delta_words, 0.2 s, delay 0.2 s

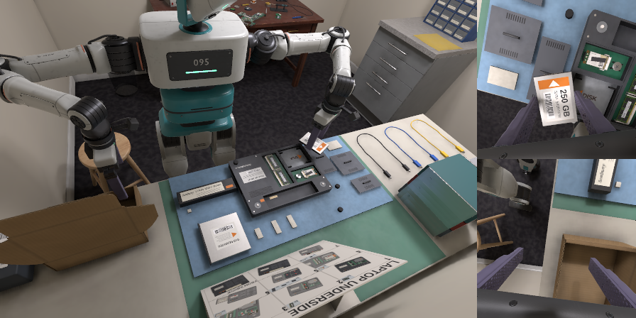R -308 654 430, 0 100 0, 37 0 -93, 128. L 370 677 664, 0 100 0, -68 0 -73, 69. Base. Camera 1631, 7 77 63, 100 -9 0

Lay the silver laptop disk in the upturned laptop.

R right 0 L left 37 down 3 near 20 ccw 41 close 5 B500500500
